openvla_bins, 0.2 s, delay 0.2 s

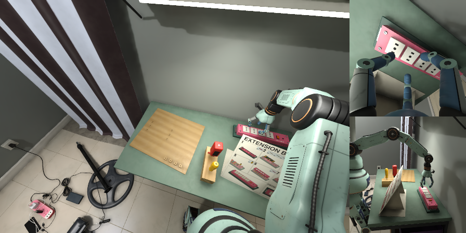R 538 66 816, 1 62 79, 96 22 -19, 63, tips 0 -39 147, 34 20 147, -34 19 146. Base. Camera 803, 0 -61 -79

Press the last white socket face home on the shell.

118 125 98 128 128 128 169 128 128 128 128 128 128 128 128 128 128 128 128
